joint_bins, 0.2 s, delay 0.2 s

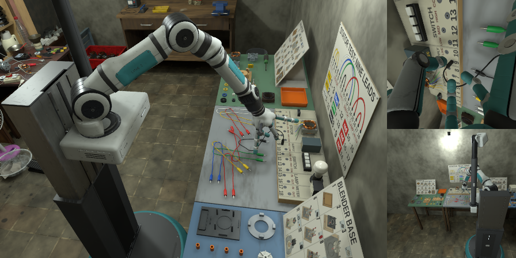R joints -32 58 88 -56 14 -37, 674 324 128, 48 6 -88, -48 85 -20, 36, tips 0 -26 147, 113 -37 129, 15 21 147, -15 21 147, -112 -36 130. Torso joints 840. Base. Camera 571 -670 1017, -19 73 -66, 98 19 -7

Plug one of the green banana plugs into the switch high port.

128 130 120 163 143 62 59 128 128 128 128 128 128 128 128 128 128 128 128 128 128 128 128 128 128 128
